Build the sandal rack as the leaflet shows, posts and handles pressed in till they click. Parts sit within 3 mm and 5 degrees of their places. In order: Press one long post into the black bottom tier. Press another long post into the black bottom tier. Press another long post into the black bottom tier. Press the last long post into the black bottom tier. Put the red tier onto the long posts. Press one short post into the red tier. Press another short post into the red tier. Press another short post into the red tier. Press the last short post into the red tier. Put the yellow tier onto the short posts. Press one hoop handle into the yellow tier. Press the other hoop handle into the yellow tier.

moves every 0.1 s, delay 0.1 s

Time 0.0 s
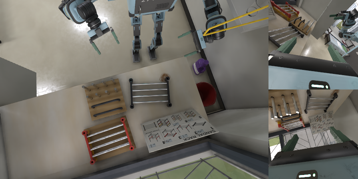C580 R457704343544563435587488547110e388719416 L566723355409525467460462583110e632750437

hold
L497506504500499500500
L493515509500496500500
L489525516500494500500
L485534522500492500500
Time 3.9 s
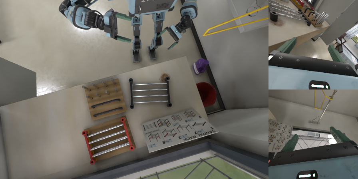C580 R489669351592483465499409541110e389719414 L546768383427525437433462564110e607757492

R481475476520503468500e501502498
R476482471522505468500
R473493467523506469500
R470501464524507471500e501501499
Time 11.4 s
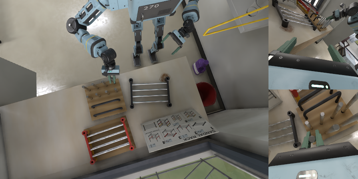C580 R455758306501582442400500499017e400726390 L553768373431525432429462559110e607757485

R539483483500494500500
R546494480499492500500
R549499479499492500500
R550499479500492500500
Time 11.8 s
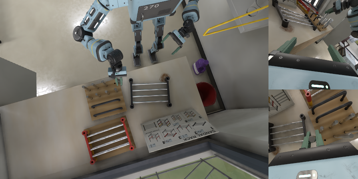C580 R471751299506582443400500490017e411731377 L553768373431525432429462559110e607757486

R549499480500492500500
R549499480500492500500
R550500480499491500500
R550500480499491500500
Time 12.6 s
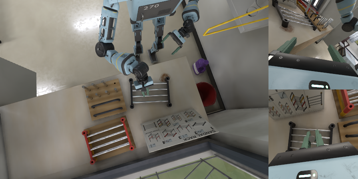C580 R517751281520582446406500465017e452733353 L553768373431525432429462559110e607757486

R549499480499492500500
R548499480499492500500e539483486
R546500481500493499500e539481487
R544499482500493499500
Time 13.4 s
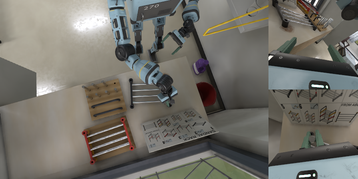C580 R552750268530582451415499447017e480721346 L553768373431525432429462559110e607757486

hold
hold
hold
R508503498
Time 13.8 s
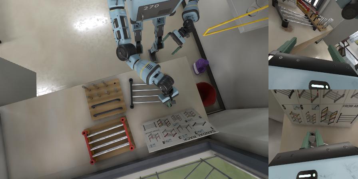C580 R553750267530582451415500447017e481720346 L553768373431525432429462559110e607757485

R516506496
R519507496
R516508497
R510508498
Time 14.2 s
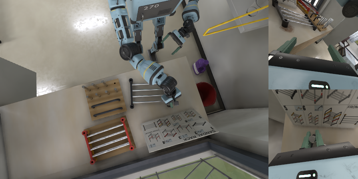C580 R558752266530582451415500447017e487718346 L553768373431525432429462559110e607757485

R504508499
R500510500
R500512501
R500513500
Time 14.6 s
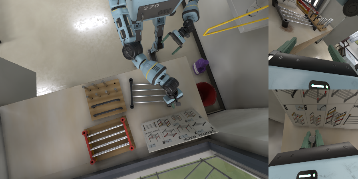C580 R561756266530582451415500447017e491718347 L553768373431525432429462559110e607757485

R500513500
R499514500
R499519500
R499520500
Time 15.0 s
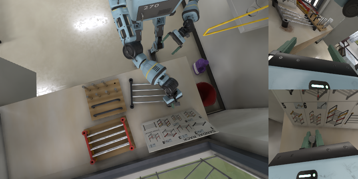C580 R561759266530582451415500447017e491718348 L553768373431525432429462559110e607757485

hold
hold
hold
R499510500
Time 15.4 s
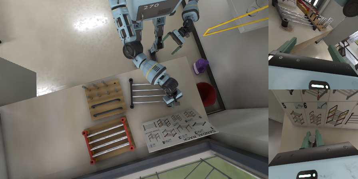C580 R561759266531581451415500447017e491719348 L553768374431525432429462559110e607757486

R499503499501500501527
R500501500
hold
R500496501
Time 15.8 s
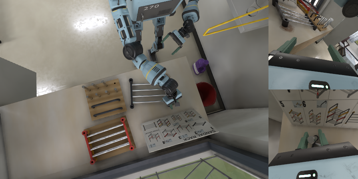C580 R561760265530582451415499447041e491719348 L553768373431525432429462559110e607757486

R499498501
R497489503
R495477507
R489465512500501500500
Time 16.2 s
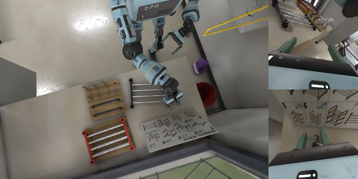C580 R561757266530582451415499447044e490719347 L553768373431525432429462559110e607757485

R482459517500502500500e474500494
R472462520501504500500
R463469522501506500500
R455482522501508500500
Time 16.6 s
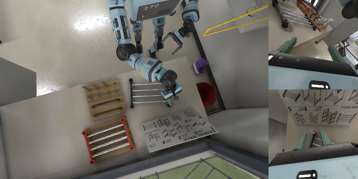C580 R553740273529582450414499450044e479720345 L553768373431525432429462559110e607757485

R450491521501509500500
R447499521501510500500
R447504521501511500500
R447506520501511500500
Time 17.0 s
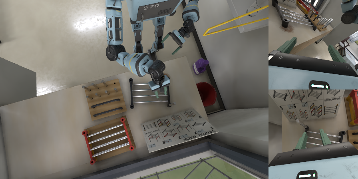C580 R529735283521582447407500463044e458728349 L553768373431525432429462559110e607757485

R446505520501511500500
R446506520501510501500e458508517
R447506520501510501500e458506519
R446506521501511500500e459505522
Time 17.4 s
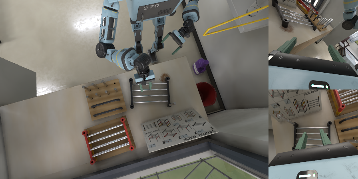C580 R509737291514582445403500476044e444732354 L553768373431525432429462559110e607757485

R447505521501511500500
R447505520501511500500
R447505520501511500500
R447506521500510500500
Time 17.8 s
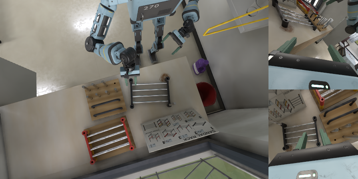C580 R485739299505583444400501492044e426733364 L553768373431525432429462559110e607757485

R446505521500510501500
R447505521501511501500
R448506520501511500500
R449507519501510500500
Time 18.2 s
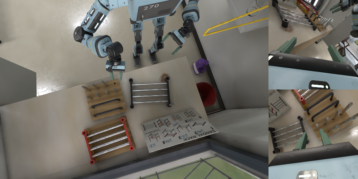C580 R462741308496583444400500508044e408730379 L553768373431525432429462559110e607757485

R453508516501509500500
R468513505500506500500
R483517496500503501500
R493512495
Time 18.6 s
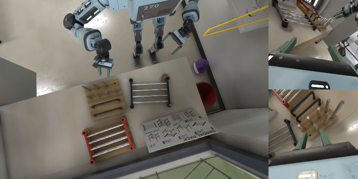C580 R443745314489583445402501520044e396723394 L553768373431525432429462559110e607757485

R498505498500501500500
hold
hold
R499507495
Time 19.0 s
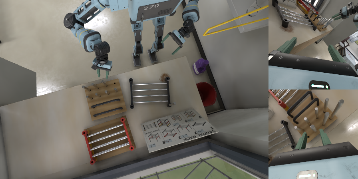C580 R441748312488583445402500522044e396724396 L553768373431525432429462559110e607757485

R498514490
R498519487501500500500
R497520486
R497521486
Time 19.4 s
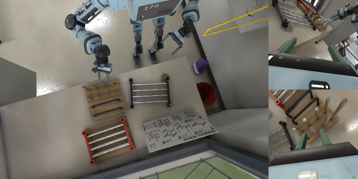C580 R440753309488583446402500522044e398726395 L553768373431525432429462559110e607757485

R497520487
R497516489
R498513491
R499508495
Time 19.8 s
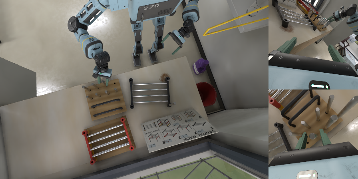C580 R439762302488583446402500522044e401730393 L553768373431525432429462559110e607757485

hold
hold
R500500501500500500460
R500500500500500500460
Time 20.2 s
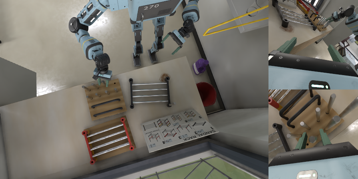C580 R439763302488583446402500522044e401731393 L553768373431525432429462559110e607757485

R500500500500500500460
R500500500500500500472
hold
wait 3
R500488500
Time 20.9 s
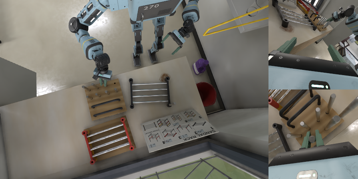C580 R439763302488583446402500522017e401731393 L553768373431525432429462559110e607757485

R503476500500499500500e496489493
R517470501500496500500
R532473503500492500500
R545484504500489500500
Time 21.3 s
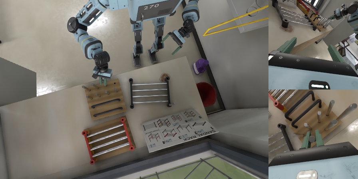C580 R442755302489583446402500519017e401728390 L553768373431525432429462559110e607757485

R553494505500487500500
R556499505500486500500
R556499505500486500500
R556500505500486499500
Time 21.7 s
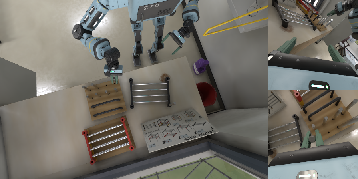C580 R463751304499583445400500501017e409732382 L553768373431525432429462559110e607757486

R557500506500486499500
R556499506500486500500
R556499506500486500500
R555500506500486500500
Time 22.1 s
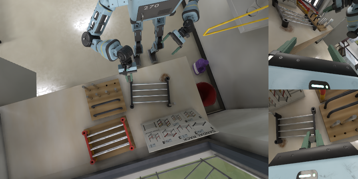C580 R491750308512583446403500477017e426739371 L553768373431525432429462559110e607757485

R555500506500486499500
R556499506500486499500
R555499506500487500500
R555499506500487500500
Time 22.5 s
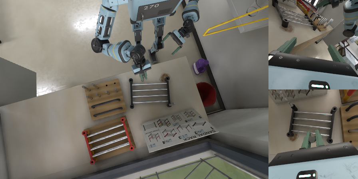C580 R516750311523583450409500458017e443742364 L553768373431525432429462559110e607757485

R555500507500486499500
R554500507500486499500e533497487
R550499506500487500500
R539499505500490500500
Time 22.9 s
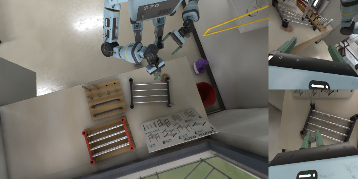C580 R537751314532583455419500442017e455741360 L553768373431525432429462559110e607757486

R528499504500493499500
R514500502
hold
hold
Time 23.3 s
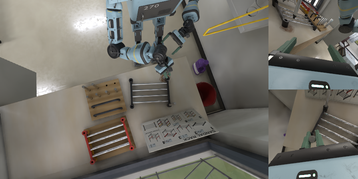C580 R550750315537583459425500433017e464740357 L553768373431525432429462559110e607757485

hold
hold
R509503500
R518506501
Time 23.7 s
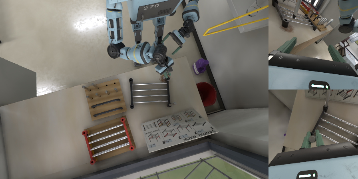C580 R550750315537583459425501434017e464740358 L553768373431525432429462559110e607757485

R521507502
R519507502500500501500
R512508501
R505508501
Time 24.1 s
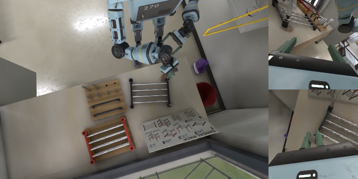C580 R558754316536584459425500433017e470740358 L553768373431525432429462559110e607757486

R500510500
R500511500
R500513500
R500514500
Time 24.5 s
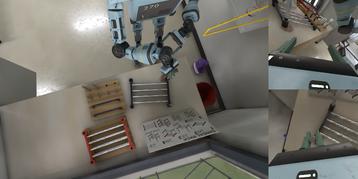C580 R559758316536584459425500433017e471742359 L553768373431525432429462559110e607757485

R500514500
R499518500
R499519500
hold
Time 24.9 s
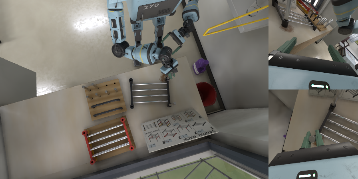C580 R559759316537583458425500433017e470742360 L553768373431525432429462559110e607757486

hold
hold
R499510500
R500502500502500501527
R500501500
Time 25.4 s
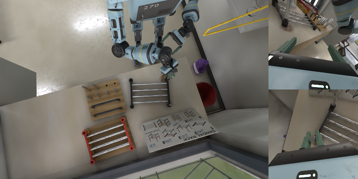C580 R559759316537583458425500433017e470743360 L553768373431525432429462559110e607757486

R500499500
hold
R500497501
R498489503
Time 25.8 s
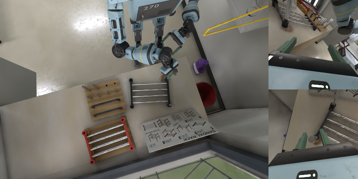C580 R559759316537583459425500433044e471743360 L553768373431525432429462559110e607757485

R494478505
R488466507
R482459507500502500500
R471461504500504500500e487488489
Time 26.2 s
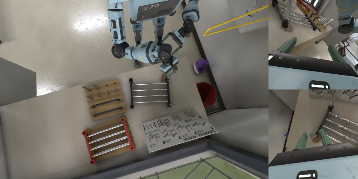C580 R556750318537583459425500433044e470740358 L553768373431525432429462559110e607757485

R461469499500505501500
R453480494500507501500
R449491489500508500500
R448500486500509500500
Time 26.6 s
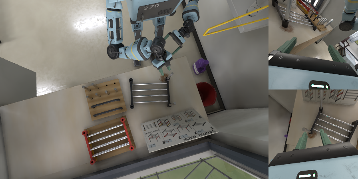C580 R540736318533583456420500439044e462736354 L553768373431525432429462559110e607757485

R448505485500509500500
R448507485500509500500
R448507486499509500500
R448506488499509500500
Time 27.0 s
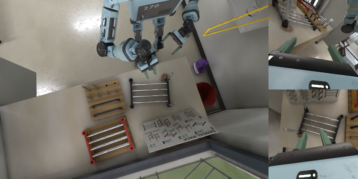C580 R518737311528583452413500451044e444737359 L553768373431525432429462559110e607757485

R447506489500509500500
R447507491500509500500
R447507494500509500500
R447506496500509500500
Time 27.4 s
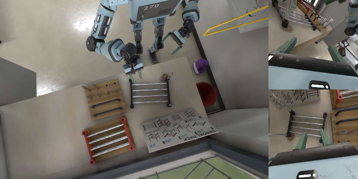C580 R494740306521583448407500463044e427737367 L553768373431525432429462559110e607757485

R446506497500510501500
R446507499500509501500e464486529
R446507501500509500500
R446506503499509500500
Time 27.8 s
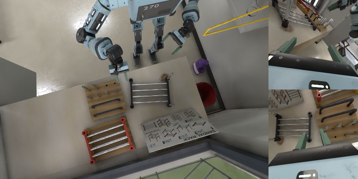C580 R471742304513583445403500476044e411732379 L553768373431525432429462559110e607757485

R446506505500509500500
R446506505500509500500
R447506505500509500500
R448506505500509500500e489498531
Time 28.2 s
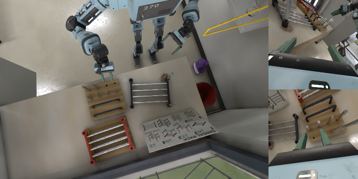C580 R447745306506582443401500489044e397725393 L553768373431525432429462559110e607757485

R450505504500508501500e495504527
R461505504500506501500e498505520
R473503503500505500500e500503513
R487502501500503500500
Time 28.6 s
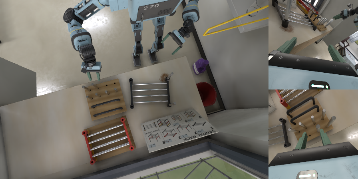C580 R426747307500582443400500500044e394725405 L553768373431525432429462559110e607757485

R496500500
R500502500
hold
R500501499
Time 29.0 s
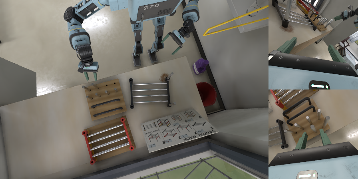C580 R423747308498582443400500503044e394726407 L553768373431525432429462559110e607757485

R500507495
R500514491
R500519487
R500522485
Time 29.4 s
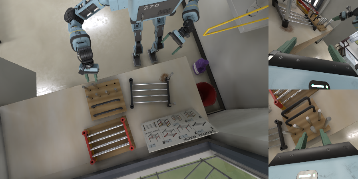C580 R423751305498582443400500503044e395726406 L553768373431525432429462559110e607757486

R500522485
R500521486
R500517488
R500513491
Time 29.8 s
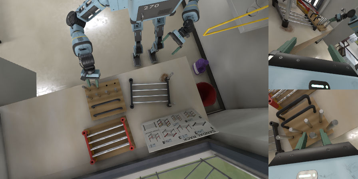C580 R423761298498582443400500503044e397729402 L553768373431525432429462559110e607757486

R500507495
hold
R500500500
R500500500500500500460
R500500500500500500460
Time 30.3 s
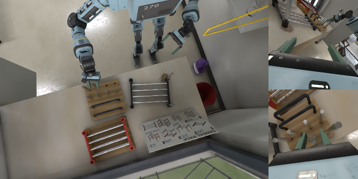C580 R423763296498582443400500503044e398730400 L553768373431525432429462559110e607757485

R500500500500500500460
R500500500500500500472
hold
hold
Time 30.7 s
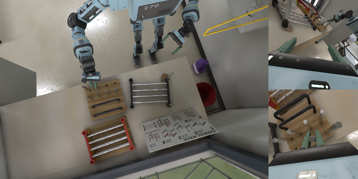C580 R423763296498582443400500503017e398730400 L553768373431525432429462559110e607757485

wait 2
R500488500
R500474500
R500459500
R500451500
